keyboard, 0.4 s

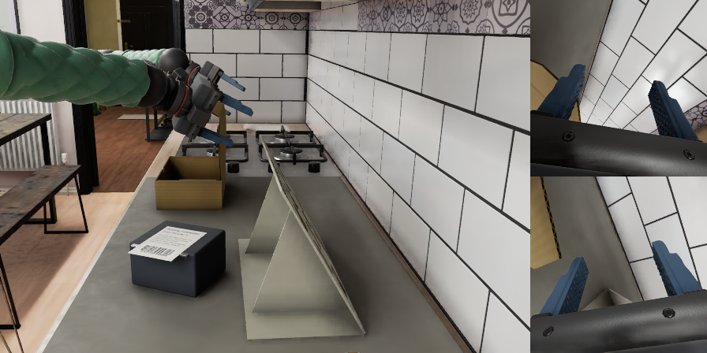R -56 194 1033, 81 44 38, 52 -84 -13, 68. L -86 192 1414, 84 44 -33, 51 -84 17, 68. Base. Camera 414, 0 28 96, 100 -1 0

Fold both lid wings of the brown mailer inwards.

R> s1 L> d11 f2 s2
